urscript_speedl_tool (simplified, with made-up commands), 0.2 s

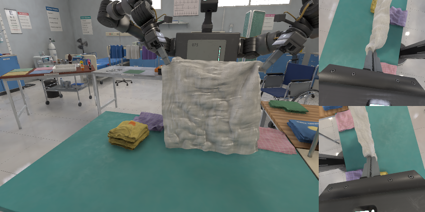R 32 102 742, 46 86 -22, -29 -8 -95, 2. L 383 105 648, -57 82 7, 24 9 97, 2. Base. Camera 1277, 0 37 93, 100 0 0

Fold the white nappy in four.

right: speedl(in_tool([0.030, -0.094, -0.100, 0.16, 0.11, 0.02]), a=5)
right: rq_move(255)
left: speedl(in_tool([0.067, 0.097, -0.076, -0.14, 0.30, -0.06]), a=5)
left: rq_move(255)
set_base([0.000, 0.000, 0.00])
